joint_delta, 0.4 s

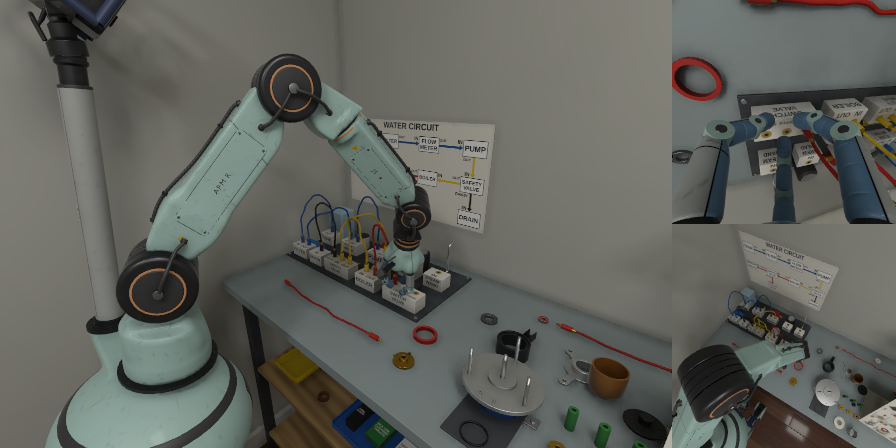R joints 22 28 106 35 39 -112, 480 -116 97, 19 27 -95, 42 85 32, 24, tips 0 -20 146, 18 10 146, -17 10 146. Torso joints 274. Base. Camera -154 -593 590, 62 69 -38, 73 -68 -5

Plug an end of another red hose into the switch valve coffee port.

R508475513470499542501t500499500i500500500m500500500 B500500500
